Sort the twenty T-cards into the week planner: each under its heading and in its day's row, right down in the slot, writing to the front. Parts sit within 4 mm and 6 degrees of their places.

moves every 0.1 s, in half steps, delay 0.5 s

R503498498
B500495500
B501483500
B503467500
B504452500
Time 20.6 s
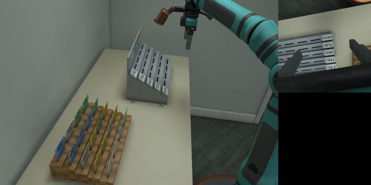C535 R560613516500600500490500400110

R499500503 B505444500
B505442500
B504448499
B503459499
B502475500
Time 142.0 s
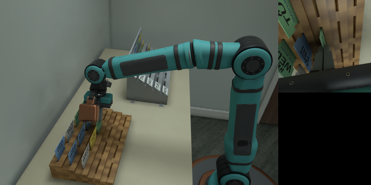C535 R461676444498599487599500485000

R542404564
R554408582
R563414597
R568422604
R573428608
R575436611
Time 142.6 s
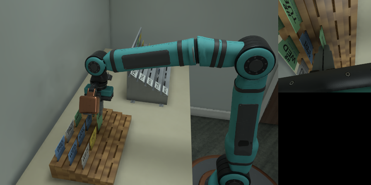C535 R462666447498599487599500485000

R577442614
R578446616
R581452617
R582458618
R582466618
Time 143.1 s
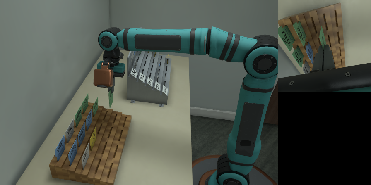C535 R475649466498599486599500485000

R583472620
R583480620
R584488622
R584500622
R586508621502502499500
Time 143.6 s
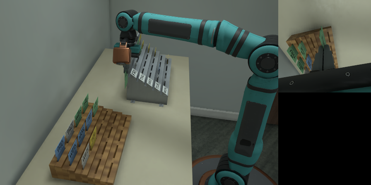C535 R490638489498599486599500485000

R586518621
R588524620
R588530617
R589534614
R589540611
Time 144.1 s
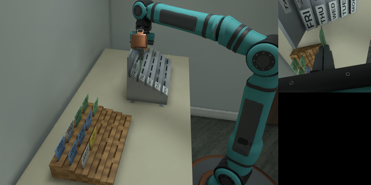C535 R506634512498599486599500485000

R589544611
R589548611
R587552611
R582558611
R575562611
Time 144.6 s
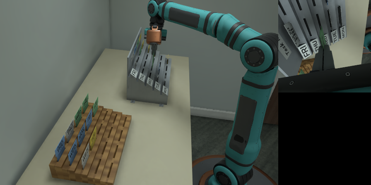C535 R523639536498599486599500484000

R561566608
R545566602
R524562587
R505554571
R498536544
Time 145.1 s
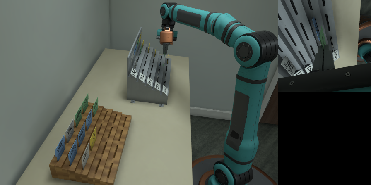C535 R543649561498599486599500484000

hold
hold
hold
hold
hold
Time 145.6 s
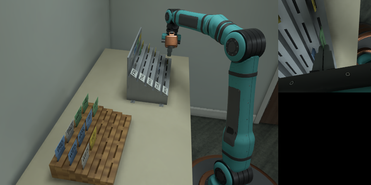C535 R551663582498599487599500484000

R499506498
R498516497
R498522497
R501524497
R502534499
R503546498
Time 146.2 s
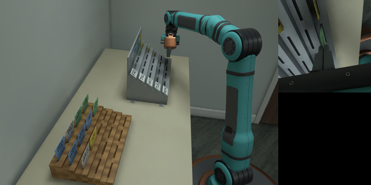C535 R550665584498599487599500484000

R502556499
R501554497
R502544499
R501532497
R502516499
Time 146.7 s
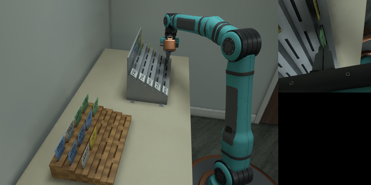C535 R550669584498599487599500484000

hold
hold
hold
R501498497500500500510
R501498497500500500508
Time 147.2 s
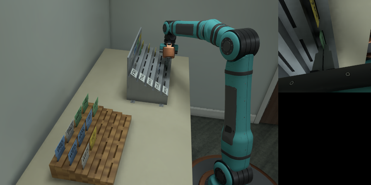C535 R550680584498599487599500484000

hold
hold
R503496498
hold
hold
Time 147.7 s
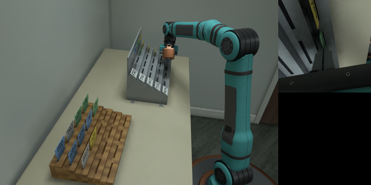C535 R550682584498599487599500484010

hold
R502474499
R499450496
R491428479
R479420457
R465420428
R453422406
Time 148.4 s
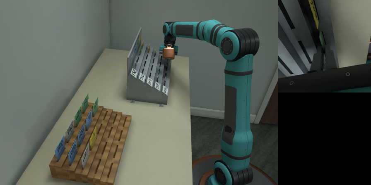C535 R550682584498599487599500484007

R444430389
R438440380
R437450374
R436458372
R435464371
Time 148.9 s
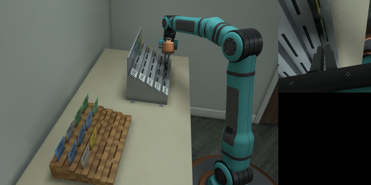C535 R547669579498599487599500484007

R435470371
R434476369
R432480367
R432486367
R430488367
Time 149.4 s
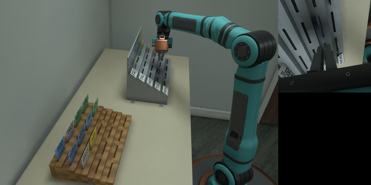C535 R534658555499599487599499484007

R431492368
R430494367
R430496367
R428498368
R427502371
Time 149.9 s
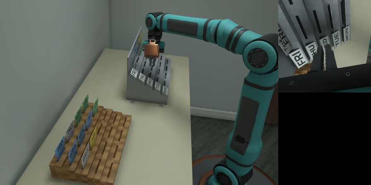C535 R522653531499599487599499484007

R426504372
R426506369
R426508369
R425510370
R426512372499500503518
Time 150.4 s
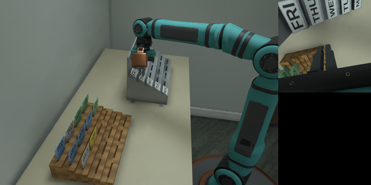C535 R506652502499599487599499484007

R425512370
R425512370
R423514371
R424518373
R424520373
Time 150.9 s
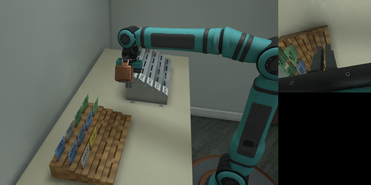C535 R490654476499599487599499484007

R425524374
R430532381
R436538391
R446542411498498501500
R460540431
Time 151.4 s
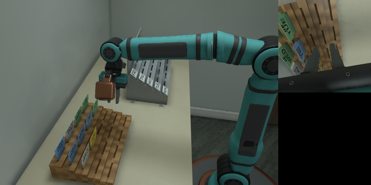C535 R475657450498599488599500484025

R475530459
R489516479
hold
hold
hold
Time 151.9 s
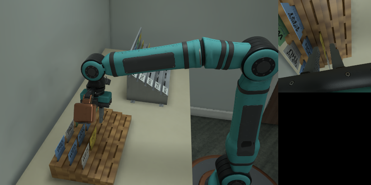C535 R462662428498599488599500484025

R501498502
hold
hold
R501498502
hold
R501498502
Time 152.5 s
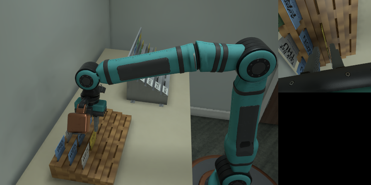C535 R457668421498599487599500485025

hold
hold
R501518502
R501538502
R503550501
R503546501
R503528501
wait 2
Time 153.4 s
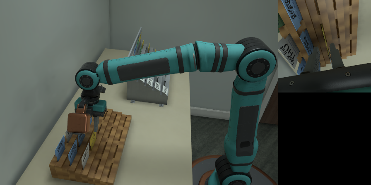C535 R457668421498599487599500485025

R502498499500500500490
hold
hold
hold
R503496501500500500486
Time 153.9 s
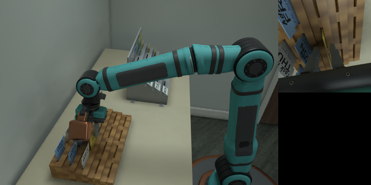C535 R457676421498599487599500485025

hold
hold
hold
hold
hold
R502498499
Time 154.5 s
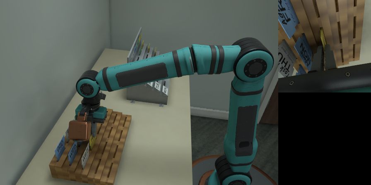C535 R457676421498599487599500485000

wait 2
R502472499
R503444501
R508418512
R516410528
R525412548
R531416566
R540422584
R546426596
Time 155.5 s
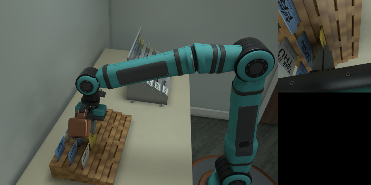C535 R457671421498599487599500485000

R552432609
R555436617
R558442622
R559448626
R561456627
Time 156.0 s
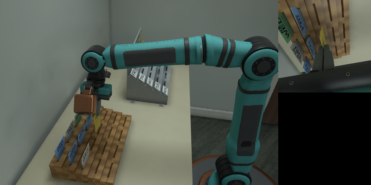C535 R463654433498599487599500485000

R561460630
R562466631
R562470631
R563474633
R565478632
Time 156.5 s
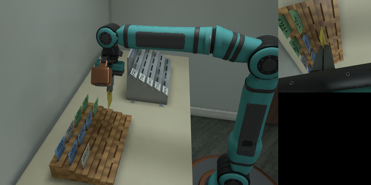C535 R474642457498599486599500485000

R565484632
R565488632
R566492634
R568496633
R568498633
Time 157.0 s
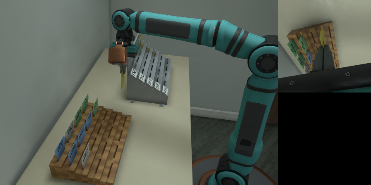C535 R485636481498599486599500485000

R568502633
R569508632
R569510632
R571514630
R571516630
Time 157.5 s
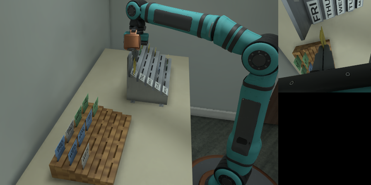C535 R498634509498599486599500485000

R570518629
R571522628
R570524629
R570528629
R567532628
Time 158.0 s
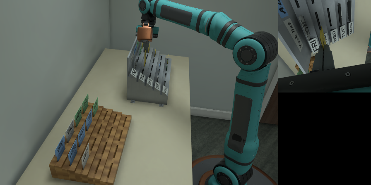C535 R514636539498599486599500485000

R566534627
R563538626
R560540625
R554542623
R545546616
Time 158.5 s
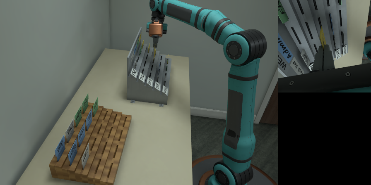C535 R528641565498599487599500485000

R533546602
R523546590
R509544573
R501540557
R496526534
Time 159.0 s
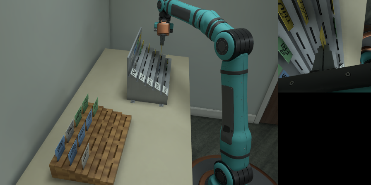C535 R540649591498599487599500485000

hold
hold
hold
hold
R502498499
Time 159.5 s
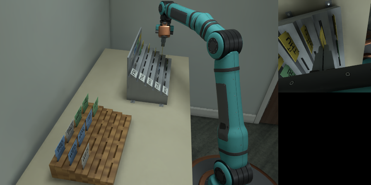C535 R543658607498599487599500485000

R502502499
R503510498
R503516498
R503520498
R501526497
R501540497
R501550497
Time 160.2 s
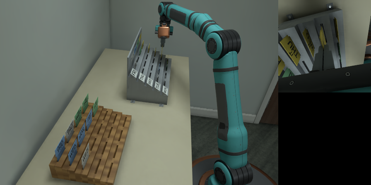C535 R543660609498599487599500485000

R502556499
R502550499
R502538499
R502524496
hold
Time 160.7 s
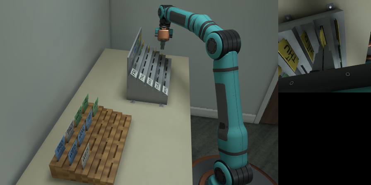C535 R543664609498599487599500485000

hold
R502498499
hold
hold
R502496499500502500510
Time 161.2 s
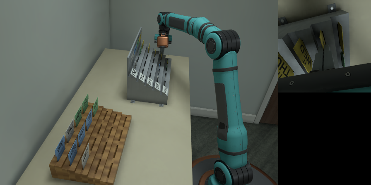C535 R543675609498599487599500485000

R501496497500502500508
hold
hold
hold
hold
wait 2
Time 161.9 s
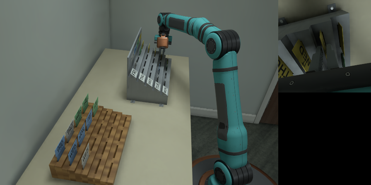C535 R543676609498599487599500484007

R502496496
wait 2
R502474499
R501450497
R495430482
R488426463
R476430437
R466436415
R458444396
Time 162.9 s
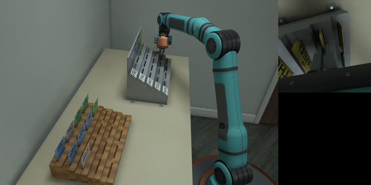C535 R543675609498599487599500484007

R454450382
R450458372
R448466369
R446472366
R446476363
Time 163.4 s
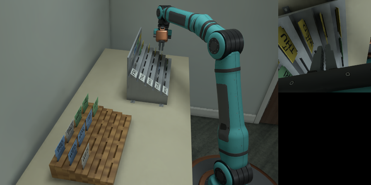C535 R539662601498599487599500484007

R445478361
R445482361
R445484361
R445488361
R445490361
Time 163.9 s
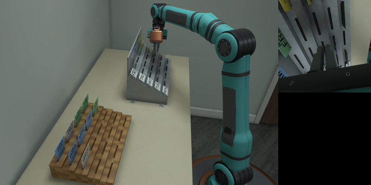C535 R529654576498599488599499484007

R445492361
R445494361
R445496361
R445498361
R444500362
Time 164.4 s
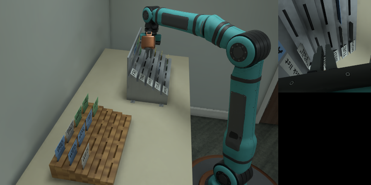C535 R518651551499599488599499484007

R444500362
R444502362498498501500
R444502362
R444504360
R443506361
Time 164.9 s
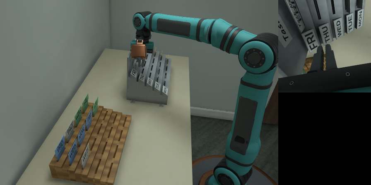C535 R505650520499599488599499484007

R443504361
R444504362
R444506362
R444508362
R443508361
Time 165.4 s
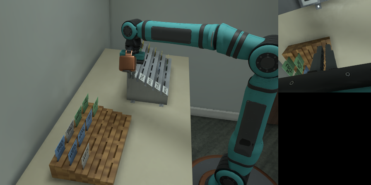C535 R494651492499599488599499484007

R443508361
R443508361498500501518
R444510362
R444512362
R444514362
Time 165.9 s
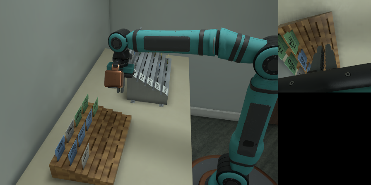C535 R482653464499599488599499484007

R442516364
R444522367
R447528375
R453532388
R458536403
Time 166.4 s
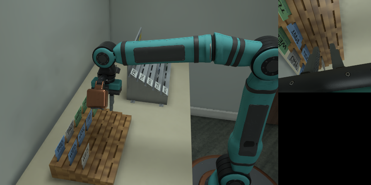C535 R471655439499599488599499484025

R467538424
R474538443
R485526467
hold
R499502496
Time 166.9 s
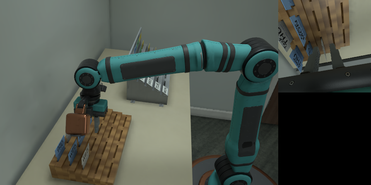C535 R459660409499599488599499484025

hold
hold
hold
R501498502
R502498503
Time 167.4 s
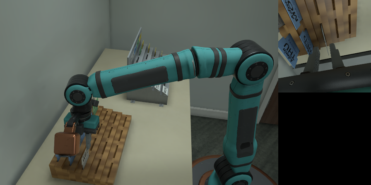C535 R454667398499599487599499484025

hold
R502498503
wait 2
R501520502
R502540503
R502552503
R502544503
R503528501
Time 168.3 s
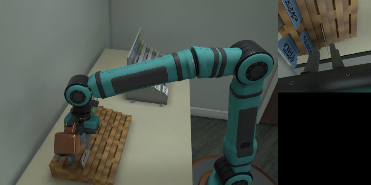C535 R454667398499599487599499484025

hold
hold
R503498501501500502490
hold
hold
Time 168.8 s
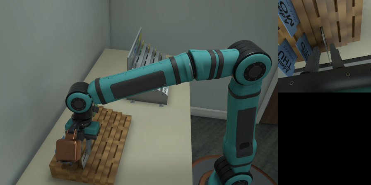C535 R454675398499599487599499484025

hold
R501498502500500500486
hold
hold
hold
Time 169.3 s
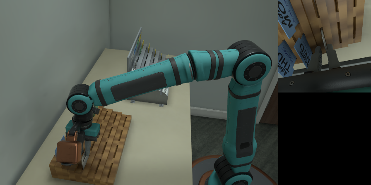C535 R454676398498599487599500484015

R502476499
R503456501
R504434507
R509424518
R517424537
R527426556
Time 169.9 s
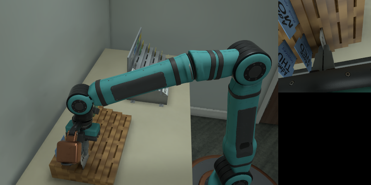C535 R454676398498599487599500484000

R539432577
R547436594
R553440606
R558444615
R562450620
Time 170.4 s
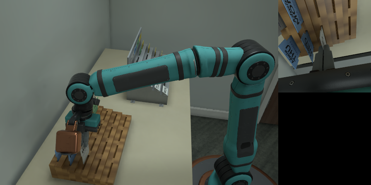C535 R455665400498599487599500484000

R564454623
R564458628
R565462629
R568466630
R568468630
